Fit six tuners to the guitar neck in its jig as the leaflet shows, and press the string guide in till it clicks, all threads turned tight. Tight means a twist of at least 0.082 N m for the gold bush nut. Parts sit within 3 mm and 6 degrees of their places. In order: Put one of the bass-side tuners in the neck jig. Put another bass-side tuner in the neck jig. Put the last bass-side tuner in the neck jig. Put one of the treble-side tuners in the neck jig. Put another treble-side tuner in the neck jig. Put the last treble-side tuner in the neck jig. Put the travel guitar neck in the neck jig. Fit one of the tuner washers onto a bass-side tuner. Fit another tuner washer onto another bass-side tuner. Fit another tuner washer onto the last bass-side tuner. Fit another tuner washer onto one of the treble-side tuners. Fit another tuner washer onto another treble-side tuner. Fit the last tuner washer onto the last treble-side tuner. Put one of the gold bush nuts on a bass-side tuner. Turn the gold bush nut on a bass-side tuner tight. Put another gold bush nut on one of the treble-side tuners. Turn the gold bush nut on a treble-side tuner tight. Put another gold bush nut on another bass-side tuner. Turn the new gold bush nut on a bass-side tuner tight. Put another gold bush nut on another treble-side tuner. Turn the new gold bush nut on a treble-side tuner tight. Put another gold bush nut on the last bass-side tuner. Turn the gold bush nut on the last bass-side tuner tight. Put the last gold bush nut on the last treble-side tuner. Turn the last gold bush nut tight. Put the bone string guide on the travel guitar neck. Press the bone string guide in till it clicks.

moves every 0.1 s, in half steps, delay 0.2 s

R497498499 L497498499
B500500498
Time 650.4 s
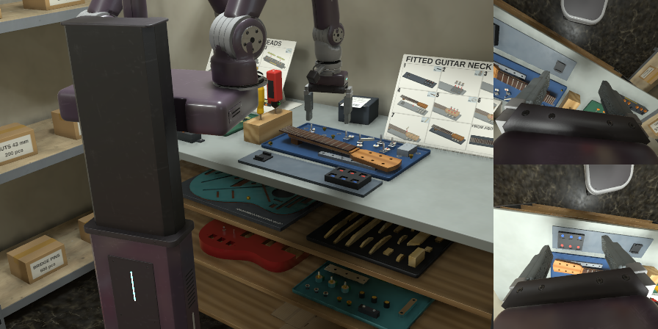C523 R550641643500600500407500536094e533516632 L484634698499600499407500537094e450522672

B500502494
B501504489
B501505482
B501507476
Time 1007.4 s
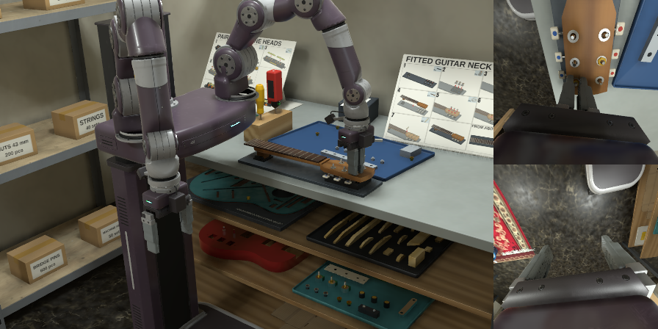C523 R450677551500600500563500578094e443553572 L568682648500600499592500540011e539563664

L499498503501616497500
L499498503500616500500
L499498503500616500500
L499498503501616497500
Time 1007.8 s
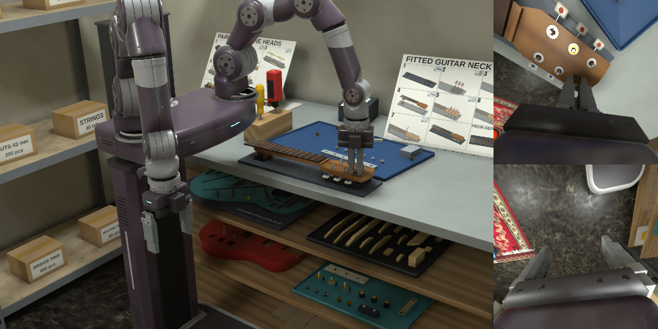C523 R450677551500600500563500578094e443553572 L568682648500600500590500455011e539563664

L499498503501616497500
L499498503500616500500
L499498503500616500500
L499498503500590500500
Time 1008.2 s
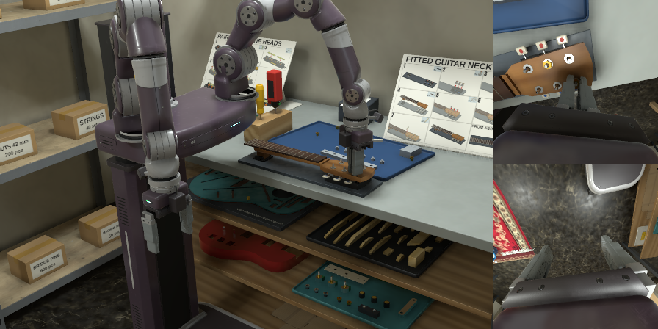C523 R450677551500600500563500578094e443553572 L568682648500600500523500403011e539563664

L498498501500542500500
hold
L499498503499502498500
hold
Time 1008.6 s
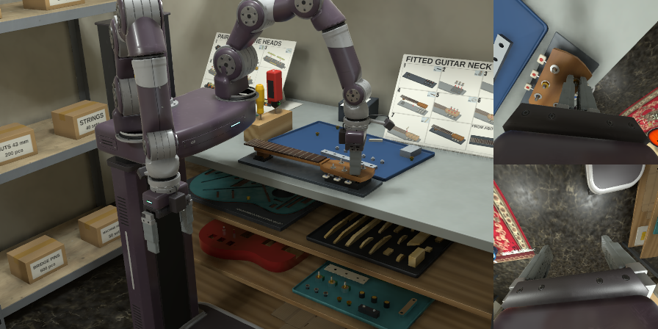C523 R450677551500600500563500578094e443553572 L568682648499600500472500404011e539563664

hold
L500498500500500500510
L500498500500500500507
L499498503500498500500
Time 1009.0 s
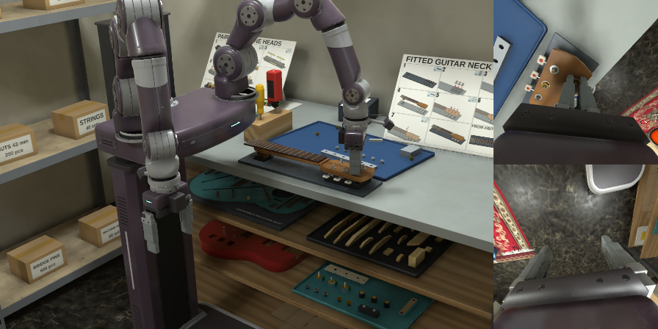C523 R450677551500600500563500578094e443553572 L568682648500600499472499404011e539563664

L499498503500464500500
L498498501500418500500
L498498501500392500500
L498498501500384500500
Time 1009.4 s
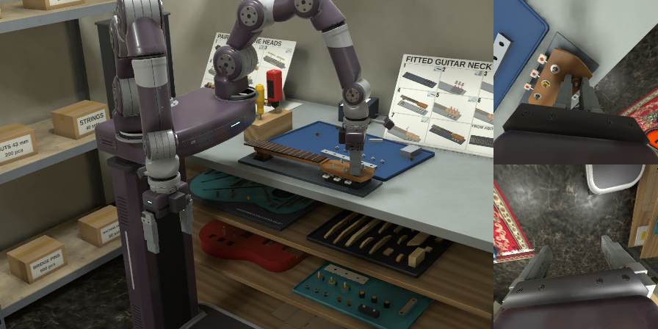C523 R450677551500600500563500578094e443553572 L568682648500600499491499400018e539563664

L498500501498384501500
L498500501498384501500
L499498503501384502500
L501498502501384502500
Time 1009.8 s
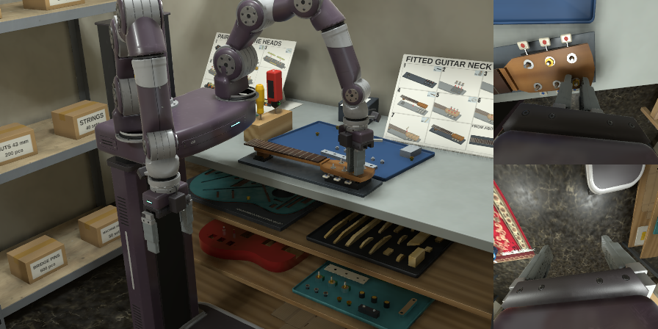C523 R450677551500600500563500578094e443553572 L568682648500600499569499428018e539563664

L500498500498384501500
L498498501498384501500
L497498502500384500500
L498500501500384500500
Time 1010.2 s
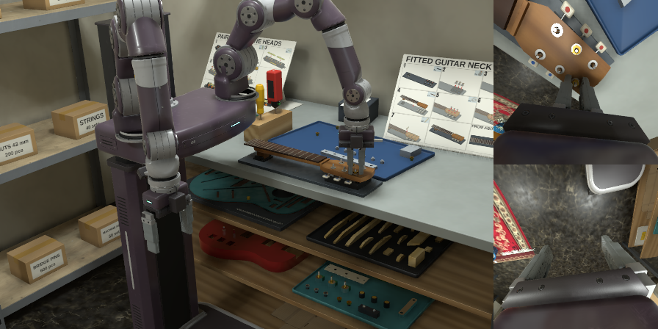C523 R450677551500600500563500578094e443553572 L568682648500600499600500507018e539563664

L498500501498384501500
L499498503498384501500
L499498503500384500500
L498498501500384500500
